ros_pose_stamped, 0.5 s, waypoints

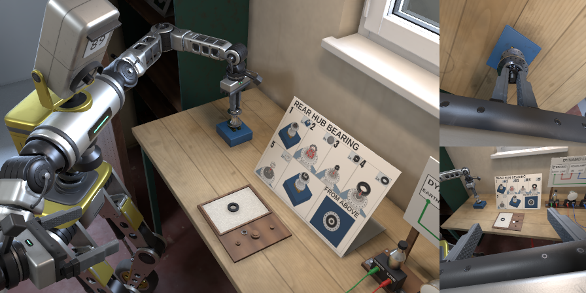R 321 -373 441, 47 84 -26, 88 -46 10, 110. L 356 468 143, 0 0 -100, -42 -91 0, 15. Base. Camera 664 -742 1019, -22 73 -65, 96 29 0
right_pose: {position: {x: 0.3214, y: -0.3734, z: 0.4412}, orientation: {x: -0.663, y: -0.437, z: -0.540, w: 0.279}}
right_gripper: {position: 0.1100}
left_pose: {position: {x: 0.3562, y: 0.4684, z: 0.1432}, orientation: {x: 0.977, y: -0.214, z: -0.001, w: 0.001}}
left_gripper: {position: 0.0147}
base: {forward: 0.0000, left: 0.0000, turn_left: 0.000}

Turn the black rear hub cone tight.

left_pose: {position: {x: 0.3562, y: 0.4684, z: 0.1434}, orientation: {x: 0.731, y: -0.682, z: -0.001, w: 0.000}}
left_gripper: {position: 0.0117}
base: {forward: -0.0001, left: 0.0000, turn_left: 0.000}
